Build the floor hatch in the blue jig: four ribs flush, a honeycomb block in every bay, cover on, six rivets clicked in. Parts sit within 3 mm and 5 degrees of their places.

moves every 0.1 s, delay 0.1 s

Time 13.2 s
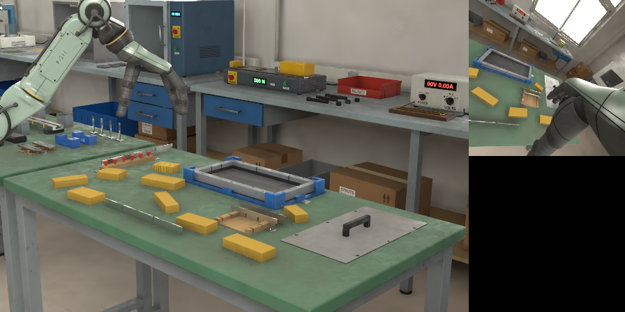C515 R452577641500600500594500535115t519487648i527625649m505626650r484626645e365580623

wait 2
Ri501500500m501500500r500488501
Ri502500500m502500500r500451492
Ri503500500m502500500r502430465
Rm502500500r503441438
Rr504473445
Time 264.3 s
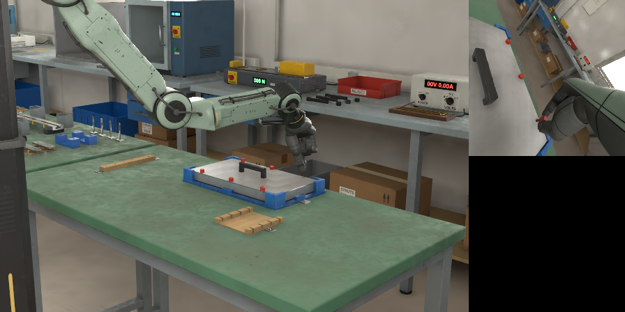C515 R554640742523597494526500597001t521541648i522569650m508553577r487551569e459584679

R501501501501500498500
R502501502502500496500
R501501502503500495500
R500502500503500495500
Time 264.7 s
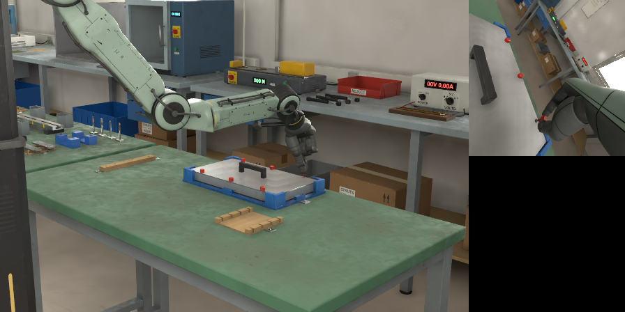C515 R555640742527596496526497597001t521541648i522569650m508553577r487551569e458585678

R498503499503500496500
R499503499502500497500
R499504499501500498500
R500504500
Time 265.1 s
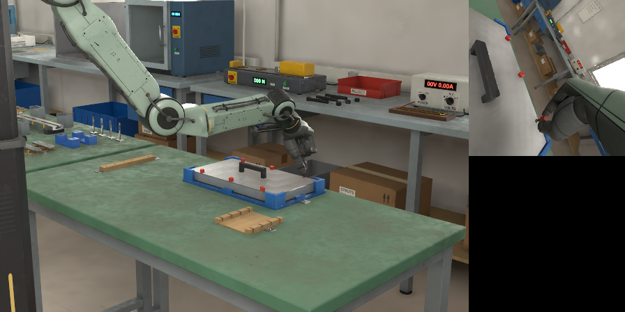C515 R554641742532595499525492596001t521541648i522569650m508553577r487551569e455588676

R500505500t500506498i501493498m500500501
R500507500t500508498i501492498
R501501500500500500500t501509497i502490497m500501500
R501496501t502511497i502489496m500501499r500500499
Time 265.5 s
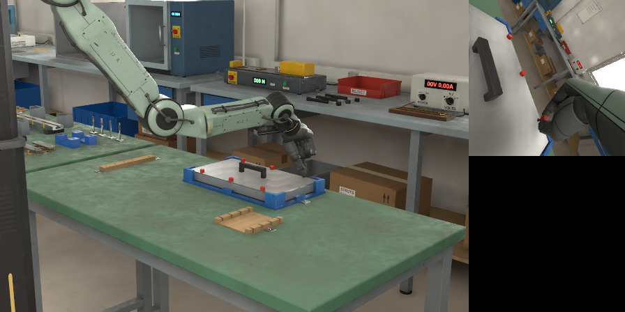C515 R554643742533594500525492596001t520541648i522568650m508553577r487551569e454588676

hold
Ri501490497m500500499
hold
R500500500
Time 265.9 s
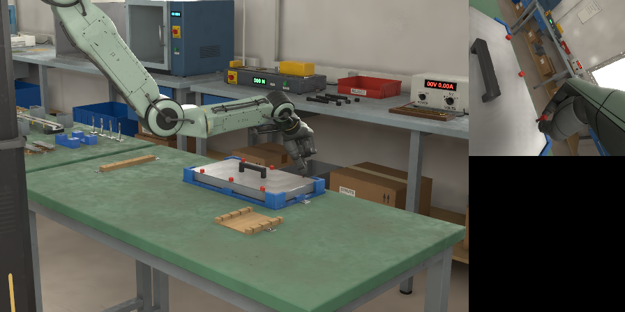C515 R554641742533594500525491596000t520542648i522568650m508554576r487551568e454588676

hold
R500499500t501507498i501492497
R500498500t501505499i501495498
R499498500m500500501r500500501
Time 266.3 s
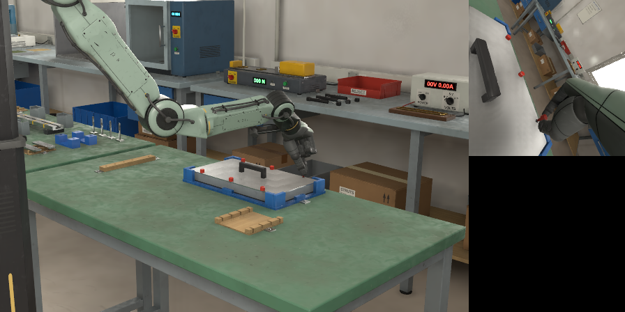C515 R554641742533594500525491596001t520541648i522568650m508554576r487551568e454588676

R498499500
R498500500499500500500
hold
hold
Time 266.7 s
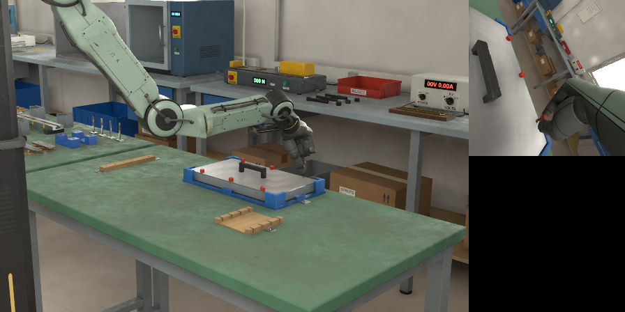C515 R554641742533594499525492596001t520541648i522569650m508554577r487551568e454588676

hold
R500501499
hold
R500502500
R500503500
R500503500
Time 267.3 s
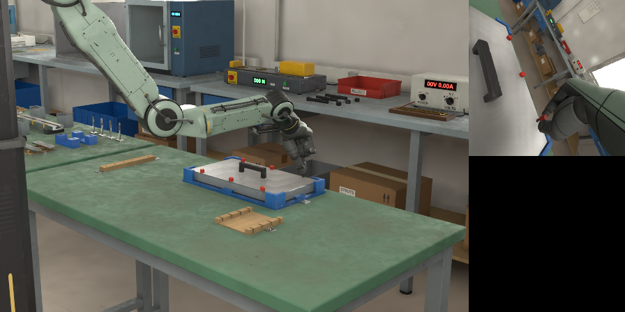C515 R554642742533594499525492596001t520541648i522569650m508554577r487551569e454588676

R500504500
R500504500
R500504500
R500504500
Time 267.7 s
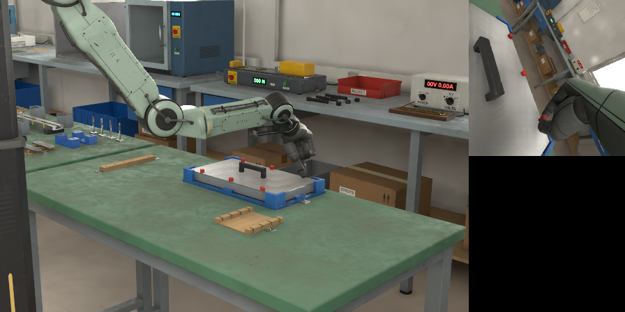C515 R554643742533594499525492596001t520541648i522569650m508554577r487551569e454588676

hold
R500500500t501507498i501493498
hold
Rm500500499r500500499
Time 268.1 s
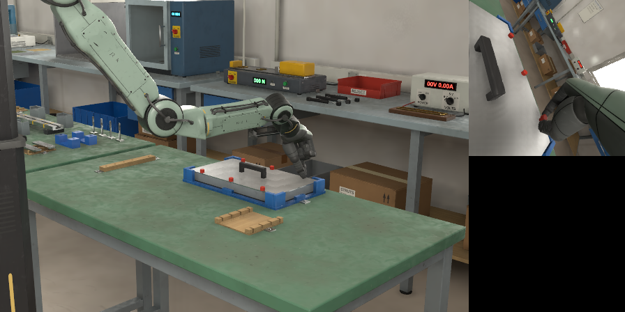C515 R554644742533594499525492596001t520541648i522569650m508554577r487551569e454588676

hold
hold
hold
R499500501t501504499i501496499
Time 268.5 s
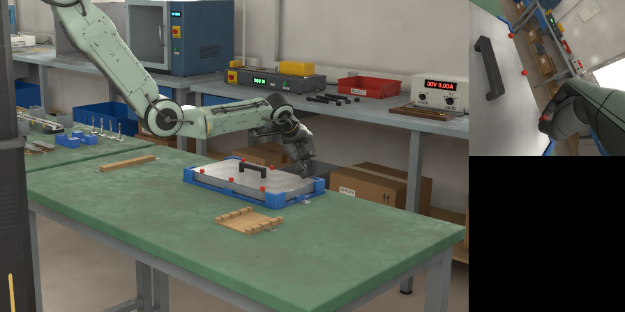C515 R554644742533594499525492596001t520542648i522569650m508554576r487551568e454588676

Rt500501500i500501500
Rt500499500
R500500500t500499500
Rt500499500i500501500
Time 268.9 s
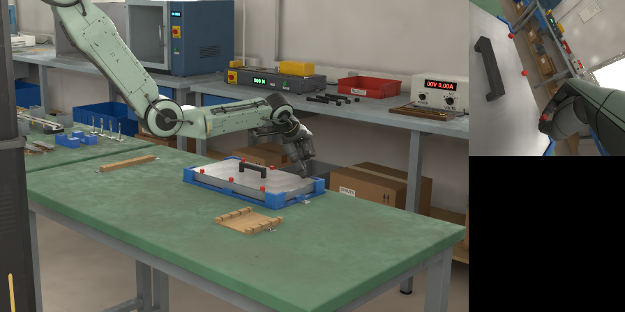C515 R554644742533594499525492596002t520541648i522570650m508554576r487551568e454588676

Rt501498500
Rt500495500i499505500m500500501r500500501
Rt500493500i499506500m500501504r500498506
Rt500493500m500499508r500499506
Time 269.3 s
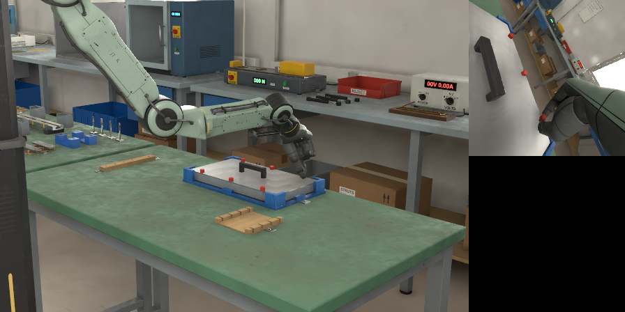C515 R554644742533594499525492596005t520539648i522572650m508554576r487551568e454588676

Rt500494500m500499505r500499506
R500496500m500498507r500499506
R500488500r500498505
R500485499499500504500t500502501m500499505r500499504
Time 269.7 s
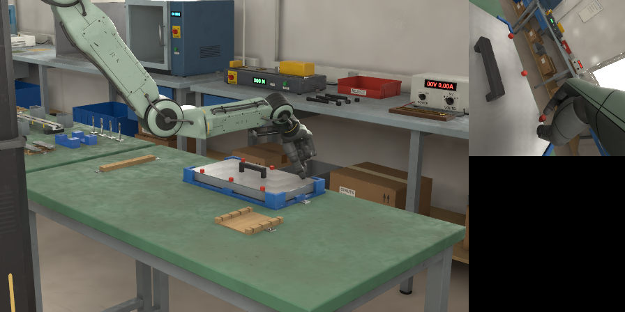C515 R554643742533594499525492596014t519531648i521577650m508553584r487549576e454588676

R501489496498500509500t500504501m499500503
R502495495496500514500
R502499494495500516500
R502499494495500517500
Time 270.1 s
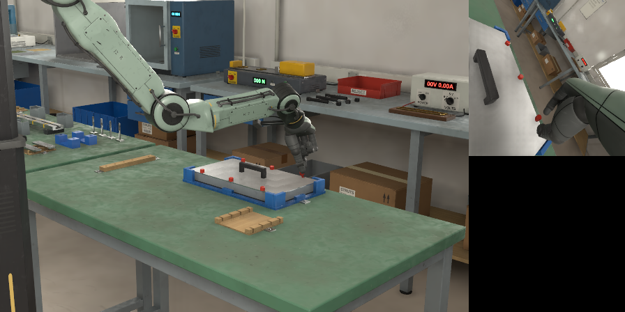C515 R553639741521598496526499597011t519534649i521577650m508552589r487548580e460584678

R501499493495501517500
R501500495496501513500
R500503498
R499506499
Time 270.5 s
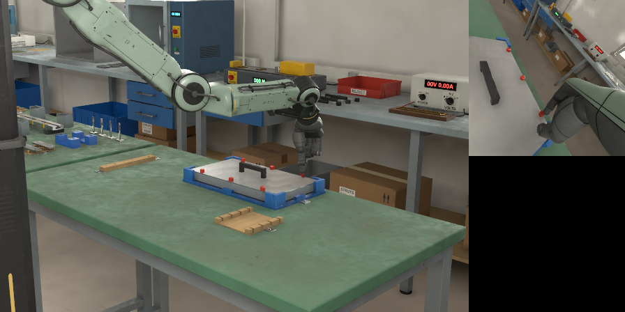C515 R553639738498599489525511596011t519535649i521577650m508552589r487548580e472571681

R499507500500500500500
R500507500
R500508499
R500510498
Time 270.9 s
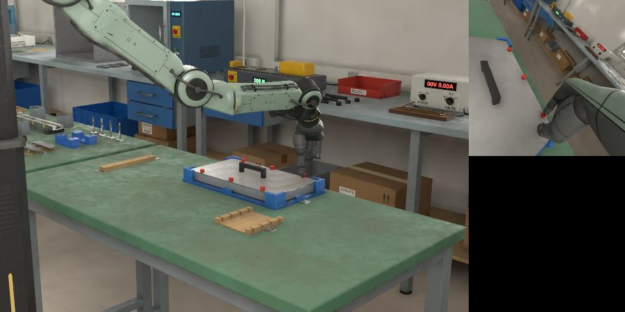C515 R553641738497599489525511596011t519535649i521579651m508552589r487548580e473570681

R499512498
R499514497i499499500
R499515497i499500500
hold
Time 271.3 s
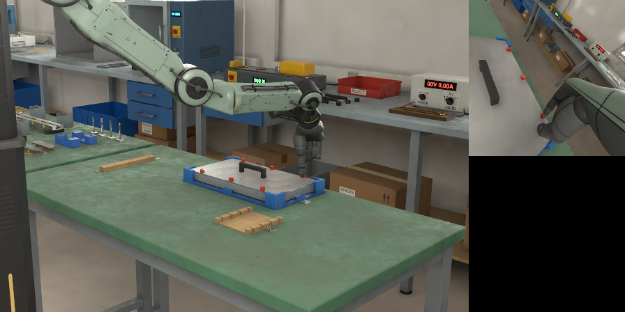C515 R553641739498600490525510596010t519535649i521576650m508552589r487548580e474569682

R498515496
Ri499502501
hold
Ri499503501
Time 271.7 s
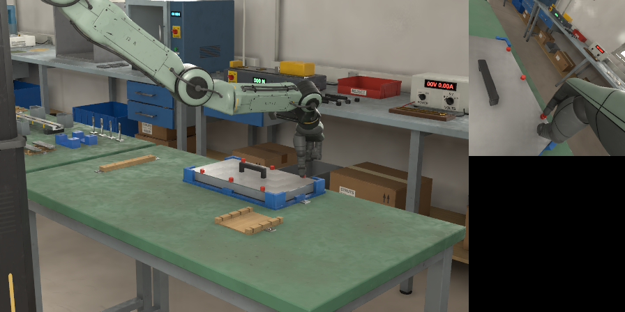C515 R553642739498600491525509596010t519535649i521575649m508552589r487548580e474569682

R498508495t500497500i498507501
R498497495t500493500i498512501
R496484495t500490499i497515500
R492469495t500489500i498517500
R488461493t500491500i500508500
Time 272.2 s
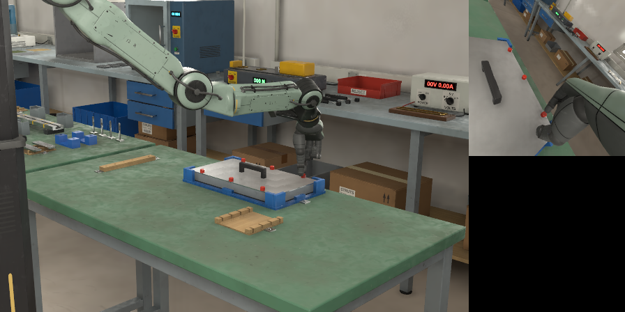C515 R553639737497599489525511596022t519528649i519587650m508552589r487548580e472572681

R483461490i501501500
R479464488
R476465486
R473462485i500499500
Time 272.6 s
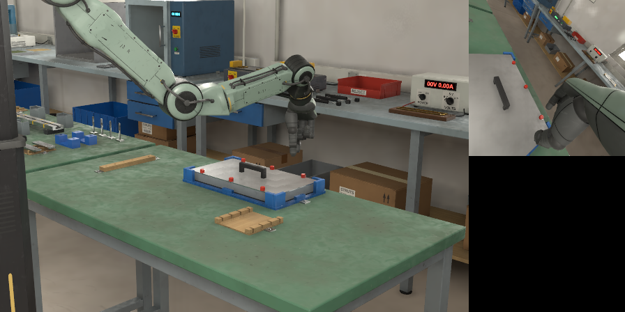C515 R545622733498599489525511596034t519520649i520594650m508552589r487548580e466579678

R474463485
R479471488
R486481492
hold
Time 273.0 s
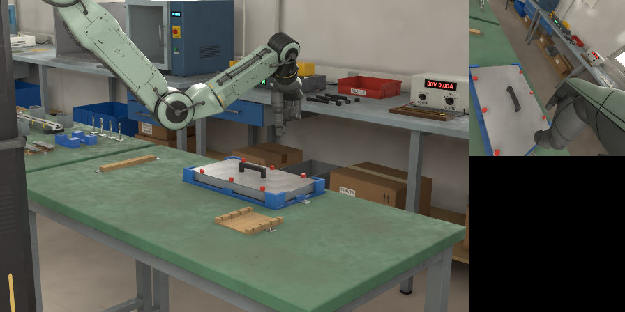C515 R535607727498599489526511596034t519520649i520593650m507552589r487548580e461584675

hold
R500500500
hold
hold
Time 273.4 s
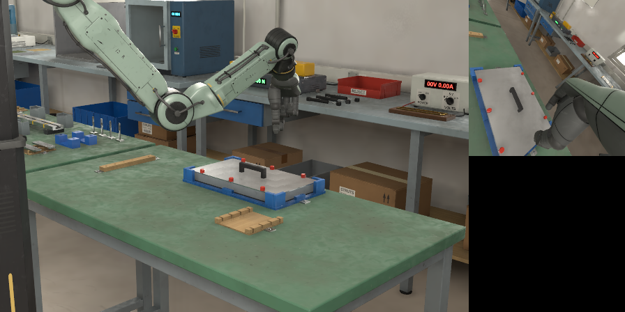C515 R533605727497599489525512596034t519520649i520593650m507552589r487548580e461584675

hold
hold
hold
hold
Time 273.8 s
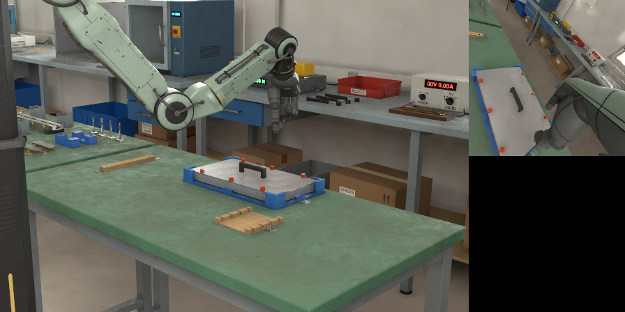C515 R533605726497599489525512596034t519520649i520593650m507552589r487548580e461584675

hold
hold
hold
hold
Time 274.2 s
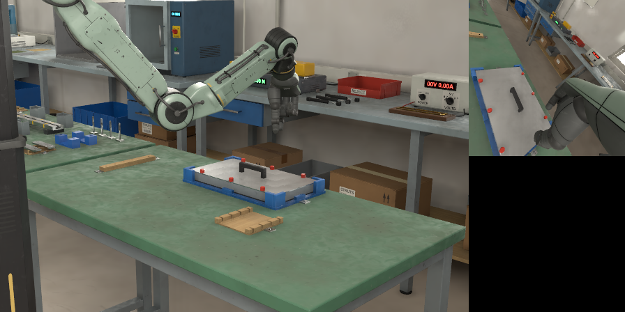C515 R533605726497599489525512596034t519520649i520593650m507552589r487548580e461584675

hold
hold
hold
hold
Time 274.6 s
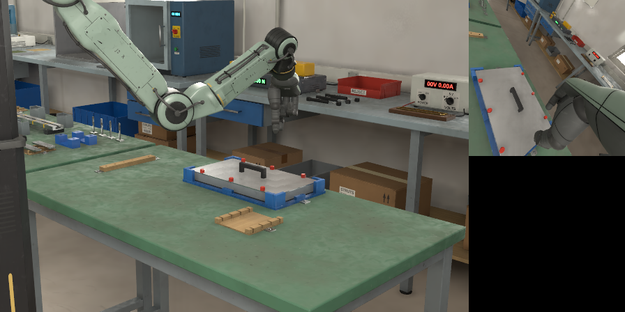C515 R533605726497599489525512596034t519520649i520593650m507552589r487548580e461584675

done
